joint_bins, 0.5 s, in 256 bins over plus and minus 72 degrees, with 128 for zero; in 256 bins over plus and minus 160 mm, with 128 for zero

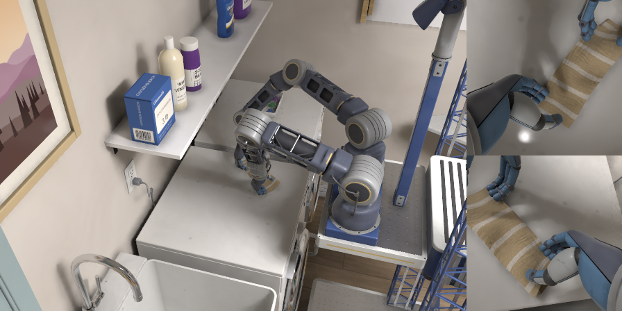R joints 41 77 30 79 -26 41 -57, 661 -298 26, -45 -21 -87, 51 74 -44, 40, tips 13 13 104, 17 65 105, 3 65 105, -10 65 102. L joints -7 72 31 104 100 -12 -44, 555 -183 33, -47 -61 -63, -59 -32 74, 40, tips 13 -13 104, 17 -66 105, 3 -65 105, -10 -66 102. Torso joints 734. Camera 259 1223 1377, 23 -73 -64, -96 -29 -1

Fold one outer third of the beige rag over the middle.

128 128 128 127 128 129 127 131 128 128 128 128 128 128 128 128 128 127 129 127 128 128 128 128 128 128 128 133 128 128 128 128 128 128 128 127 128 128 128 128 128
